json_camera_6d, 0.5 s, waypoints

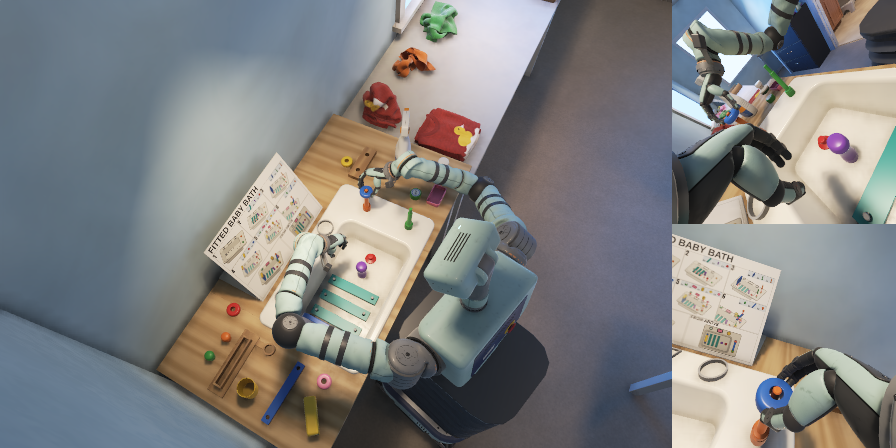R 108 -119 1615, -27 71 66, -72 -60 35, 37, tips 13 14 104, 18 64 106, 4 63 105. L 6 91 1566, 8 47 88, -69 66 -29, 30, tips 12 -18 104, 18 -60 105, 3 -60 105. Base. Camera 1597, -8 -47 -88
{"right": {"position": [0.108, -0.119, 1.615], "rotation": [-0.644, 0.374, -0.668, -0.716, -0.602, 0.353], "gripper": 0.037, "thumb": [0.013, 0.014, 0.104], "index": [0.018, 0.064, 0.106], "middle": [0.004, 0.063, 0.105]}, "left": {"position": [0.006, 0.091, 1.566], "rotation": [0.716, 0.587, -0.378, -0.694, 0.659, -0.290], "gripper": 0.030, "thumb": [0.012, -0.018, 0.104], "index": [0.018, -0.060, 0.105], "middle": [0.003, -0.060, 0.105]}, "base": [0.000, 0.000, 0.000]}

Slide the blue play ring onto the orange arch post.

{"right": {"position": [0.109, -0.115, 1.624], "rotation": [-0.643, 0.374, -0.668, -0.716, -0.602, 0.352], "gripper": 0.022, "thumb": [0.014, 0.028, 0.102], "index": [0.018, 0.055, 0.104], "middle": [0.004, 0.058, 0.104]}, "left": {"position": [0.006, 0.091, 1.566], "rotation": [0.716, 0.587, -0.378, -0.694, 0.659, -0.290], "gripper": 0.030, "thumb": [0.012, -0.018, 0.104], "index": [0.018, -0.060, 0.105], "middle": [0.003, -0.060, 0.105]}, "base": [0.000, 0.000, 0.000]}
